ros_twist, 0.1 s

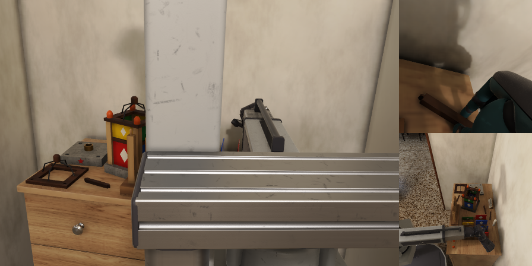R 724 -138 966, 0 -1 -100, 65 -76 1, 0, tips 16 40 122, 15 67 123, 7 33 71, -8 28 64, -17 31 56. Base. Camera -494 176 1492, 94 -6 -33, -5 -100 3

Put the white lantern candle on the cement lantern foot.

twist: {linear: {x: 0.000, y: 0.000, z: 0.000}, angular: {x: 0.00, y: 0.00, z: 0.00}}
gripper: {position: 0.008}
thumb: {thumb_x: 0.000, thumb_y: -0.031, thumb_z: 0.005}
index: {index_x: 0.000, index_y: 0.000, index_z: 0.000}
middle: {middle_x: 0.000, middle_y: 0.010, middle_z: 0.051}
ring: {ring_x: 0.001, ring_y: 0.005, ring_z: 0.041}
little: {little_x: -0.002, little_y: 0.005, little_z: 0.045}
cmd_vel: {linear: {x: 0.000, y: 0.000}, angular: {z: 0.00}}
